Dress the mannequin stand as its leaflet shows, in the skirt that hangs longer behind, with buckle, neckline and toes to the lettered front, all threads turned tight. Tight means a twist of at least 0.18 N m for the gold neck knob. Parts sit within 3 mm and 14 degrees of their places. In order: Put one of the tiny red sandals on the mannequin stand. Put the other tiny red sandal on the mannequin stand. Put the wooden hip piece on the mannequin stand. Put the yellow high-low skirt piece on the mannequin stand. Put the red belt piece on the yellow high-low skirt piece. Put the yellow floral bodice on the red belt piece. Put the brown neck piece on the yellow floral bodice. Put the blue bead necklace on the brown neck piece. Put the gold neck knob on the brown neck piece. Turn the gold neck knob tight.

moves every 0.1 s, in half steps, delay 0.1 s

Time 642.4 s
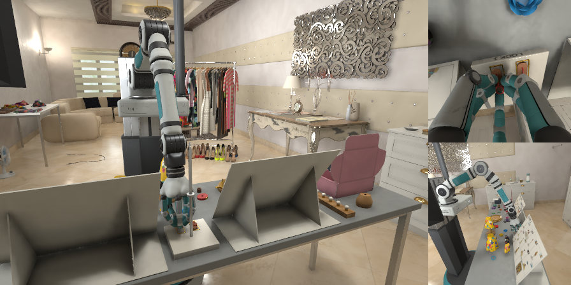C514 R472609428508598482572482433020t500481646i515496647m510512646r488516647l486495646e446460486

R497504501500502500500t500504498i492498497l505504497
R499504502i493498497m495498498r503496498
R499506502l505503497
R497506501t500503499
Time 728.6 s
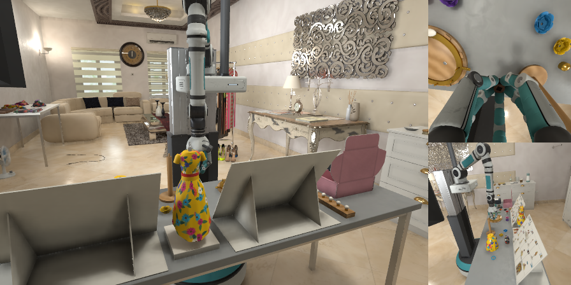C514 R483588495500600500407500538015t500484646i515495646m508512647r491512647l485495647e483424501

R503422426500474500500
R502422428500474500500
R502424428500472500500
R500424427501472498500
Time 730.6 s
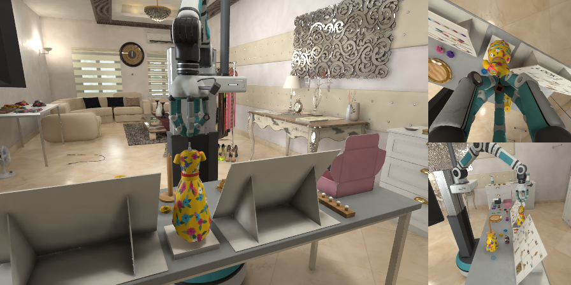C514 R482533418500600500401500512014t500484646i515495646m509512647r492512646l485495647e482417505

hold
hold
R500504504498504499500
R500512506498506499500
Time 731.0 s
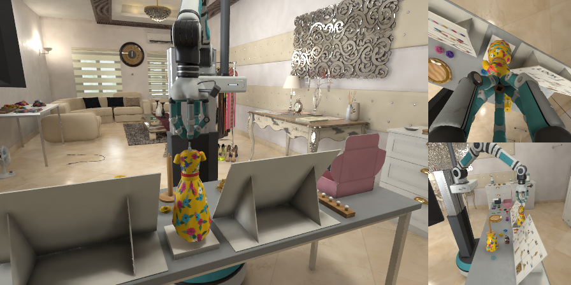C514 R482534418500600500401500512014t500484646i515495647m509512647r492512646l485495646e482417505

R500518504
R499520502
R499520502
R499520504m492489493r507490493l514504492
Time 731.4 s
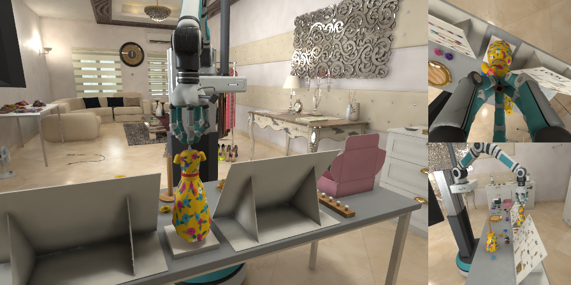C514 R482538419500600500401500514014t500484646i515495647m509512647r492512646l485495646e482419504

R499518504
R499514502
R499508502
hold
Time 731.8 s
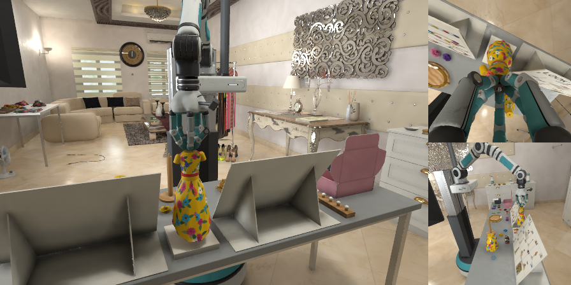C514 R482542419500600500401500514014t500483646i515495647m509512647r492512646l485495646e482421503

hold
hold
Rt500504498i494502497m496494497r503495497l507502497
Rt500499500i499500500m500499500r500499500l501500500
Ri501500500m500501500r500501500l499500500
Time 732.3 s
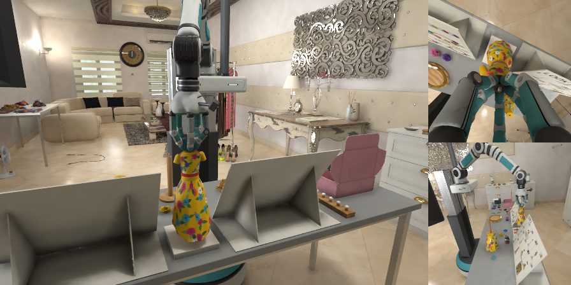C514 R482542419500600500401500514015t500483646i515494647m509512647r491512646l485495647e482421503

Rm500501500r500501500
Rt500500499i501500499m500501499r500501499l500500499
Rt500499499m501501499r499501499l499500499
Rt500495499i504498499m503503499r497503499l496498499
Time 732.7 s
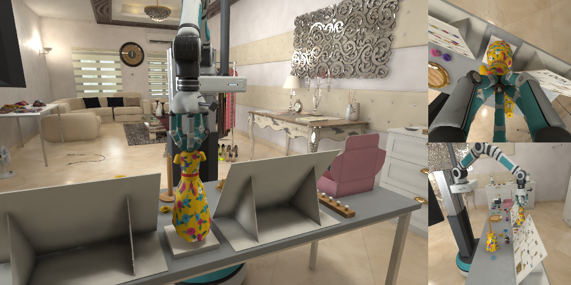C514 R482542419500600500401500514019t500482646i517494647m510514647r490514646l483494647e482421503

Rt500496500i503499500r498503500l495498500
Ri503499500m503503500r498503500l497499500
Rt500500501m502503501r499502501
R499486502m501502500
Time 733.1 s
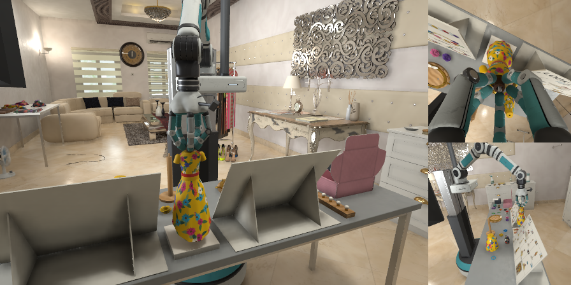C514 R482542419500600500401500514027t500478646i520493646m513517647r488517646l479493646e482421503

R499464502
R499454502
R499456502
R500470500
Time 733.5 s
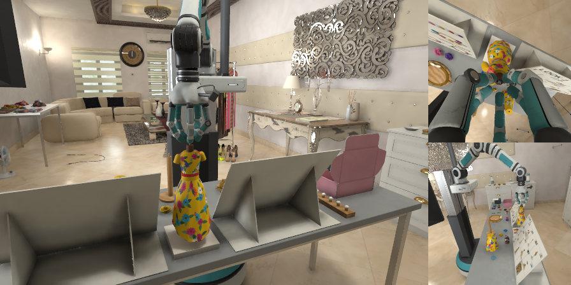C514 R482535419500600500401500514028t500478647i520493646m513518647r487518647l480493646e482418505

R500486500
hold
hold
R482494508494502500500t500496500i504499500m502503500r497503500l496499500
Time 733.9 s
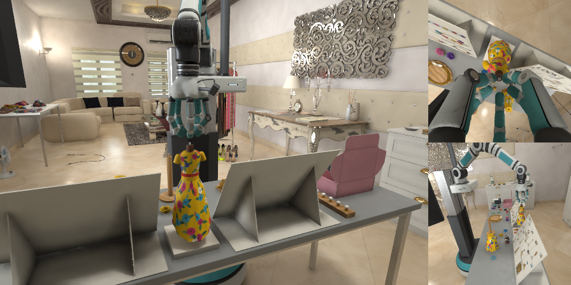C514 R482533418500600500401500514028t500478647i520493646m513518647r487518647l480493646e482416506

R463490513485502501500t500493500i507498500m504506500r495506500l493498500
R441486518473502502500t500492500i508498500m505507500r495507500l492498500
R425486522466504504500
R418484524464504505500
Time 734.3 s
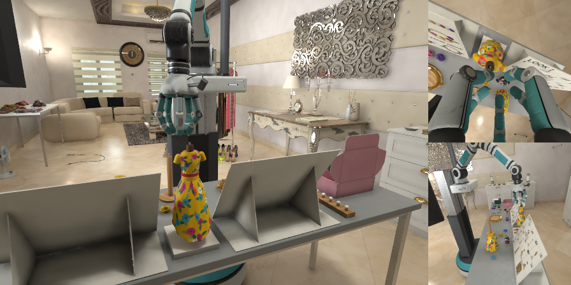C514 R472531421499599485401501516042t500471647i527491646m517524646r483523647l473491646e479410511

R417484526463504507500
R415484525464506510500
R413488524466506510500
R409494525467508513500
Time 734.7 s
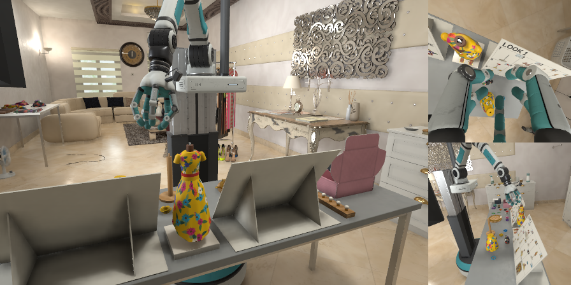C514 R454528425492591459402500519046t500469647i529491646m519525647r482525647l471491646e472400521

R406504528470510512500
R404518531475514510500
R400534532482516508500
R405550529494518504500
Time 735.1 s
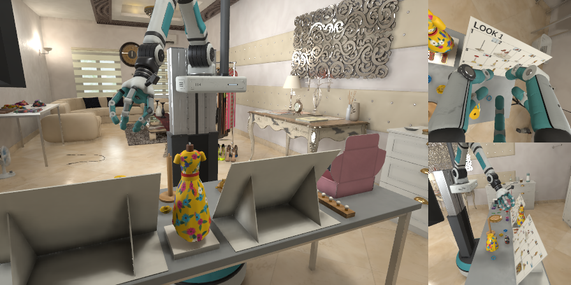C514 R433530430481580443404498528046t500469647i529491646m519525647r482525647l471491646e465398525

R418564528503520497500
R430576526510520491500
R439584525516520487500
R446586522520520486500
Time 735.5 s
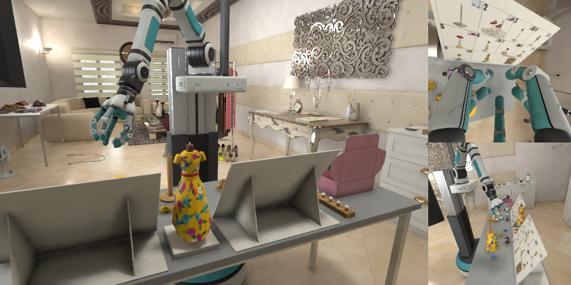C514 R416546436477583449409500542046t500469647i529491646m519525647r482525647l471491646e455407519

R453586522521520485500
R453588522522520483500
R448590523522520483500
R447590525522522483500
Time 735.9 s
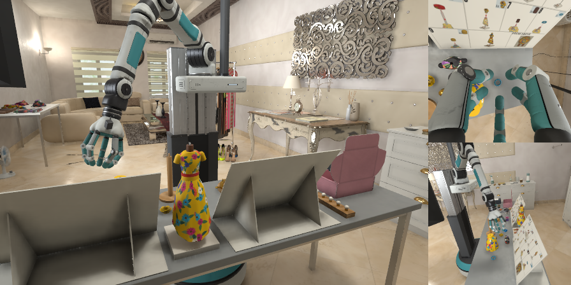C514 R406563440481591464415503553046t500469647i529491646m519525647r482525647l471491646e446421512

R450590523522522483500
R451590522522522483500
R451588522521522485500
R453584520521520485500
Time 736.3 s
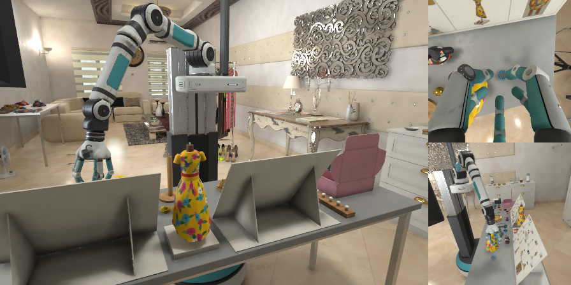C514 R394587445491598485428504569046t500469647i529491646m519525647r482525647l471491646e436442508

R459578518520518486500
R468558516514514491500
R480536512508508495500
R492514505503504497500
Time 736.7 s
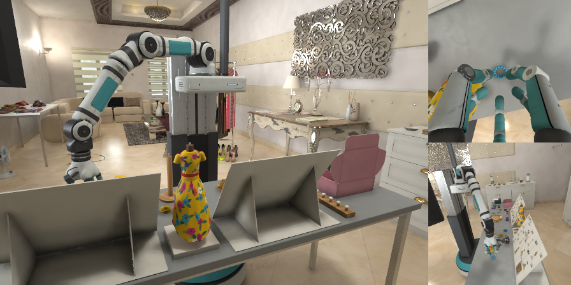C514 R386602449500600499437500577046t500469647i529491646m519525647r482525647l471491646e429465507

hold
R499498502
hold
R501500503
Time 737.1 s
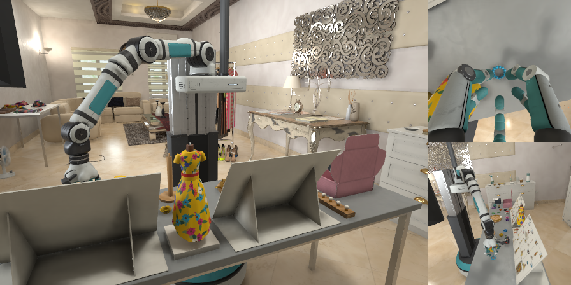C514 R385604450500600500437500578046t500469647i529491646m519525647r482525647l471491646e429469508

R502510501
R501526503
R502540505
R502548505
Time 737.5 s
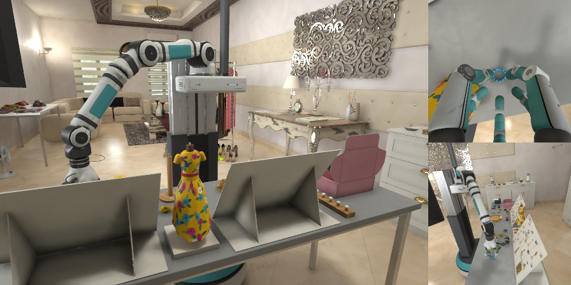C514 R385608450500600500437500578046t500469647i529491646m519525647r482525647l471491646e429473508

R501542503
R501532503
R501522503
R501516503
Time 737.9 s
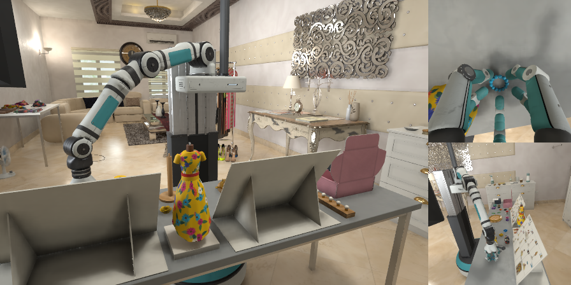C514 R385617450501600500437500578046t500469647i529491646m519525647r482525647l471491646e430483509

hold
hold
Rt500501500m500499500r501499500
Rt500505500i496501500m498496500r503496500l504501500
hold
